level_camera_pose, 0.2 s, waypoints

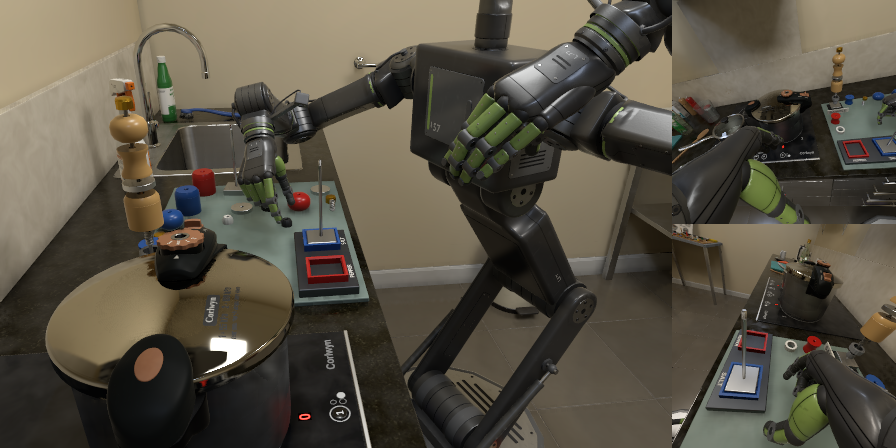R -101 404 895, 36 93 -7, -21 1 -98, 43, tips 15 7 124, 15 86 126, 6 44 74, -10 40 66, -22 39 59. L 181 186 561, -17 93 33, 90 0 44, 96, tips 15 12 123, 21 -106 124, 4 -106 125, -13 -107 122, -28 -104 102. Base. Camera 487, 0 44 90, 100 0 0
R475601474536593493479501402043t500500500i500500500m500500500r500500500l500500500 L545547390483593533590500544096t500500500i500500500m500500500r500500500l500500500 B500500500

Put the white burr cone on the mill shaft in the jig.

R470602477534593488465501406043
